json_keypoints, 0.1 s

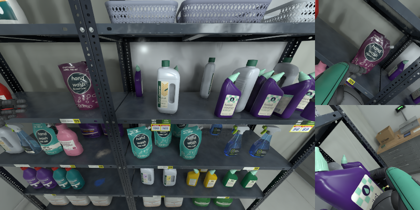R 426 -586 148, 97 2 -25, 2 -100 -1, 78, tips 15 0 125, 20 93 126, 4 94 125, -12 94 122, -28 91 109. L 328 391 155, 55 -79 -26, -82 -57 0, 96, tips 15 17 120, 21 -109 123, 4 -112 123, -13 -112 119, -28 -109 99. Base. Camera 92 -1 299, 89 1 -46, 1 -100 0
{"right": {"points": [309.5, -589.3, 177.6, 424.6, -537.3, 148.2, 426.8, -635.4, 147.4], "thumb": [14.9, 0.1, 125.1], "index": [20.5, 92.9, 125.7], "middle": [3.7, 93.5, 125.4], "ring": [-12.5, 93.5, 121.6], "little": [-27.5, 90.8, 108.5]}, "left": {"points": [261.8, 486.5, 186.4, 280.5, 358.4, 154.8, 375.7, 424.6, 155.2], "thumb": [14.9, 17.4, 119.8], "index": [20.6, -109.5, 122.7], "middle": [3.9, -111.6, 122.5], "ring": [-12.6, -111.7, 118.8], "little": [-27.8, -109.4, 98.8]}, "base": [0.0, 0.0, 0.000]}

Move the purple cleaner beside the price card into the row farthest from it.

{"right": {"points": [310.1, -586.9, 179.2, 425.3, -542.3, 149.7, 427.3, -625.6, 149.1], "thumb": [17.8, 29.4, 124.8], "index": [20.7, 77.5, 126.1], "middle": [3.9, 83.5, 124.3], "ring": [-11.9, 89.0, 121.8], "little": [-27.6, 90.2, 108.5]}, "left": {"points": [262.4, 488.7, 185.3, 281.2, 360.6, 154.0, 376.1, 426.7, 154.2], "thumb": [15.1, 18.3, 119.5], "index": [21.0, -110.6, 120.8], "ring": [-12.5, -111.0, 118.9], "little": [-27.8, -109.5, 99.1]}, "base": [-18.9, -27.8, 0.002]}
